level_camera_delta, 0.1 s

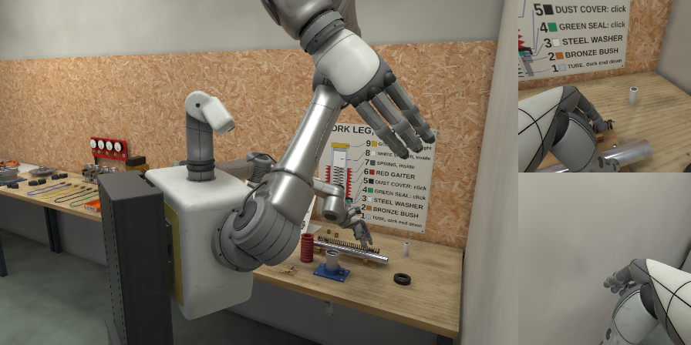R 203 56 526, 66 67 34, 10 37 -92, 104, tips 9 -10 133, 25 112 135, 7 113 135, -11 113 131. L 438 657 1348, 47 84 -26, -47 -1 -88, 28, tips 14 -20 134, 16 -81 135, 7 -47 80, -11 -43 71. Base. Camera 741, 0 26 97, 100 0 0

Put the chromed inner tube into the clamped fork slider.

R500500500t500500500 L504512507502501500501t500500500i500500500m500500500r500500500 B500500500
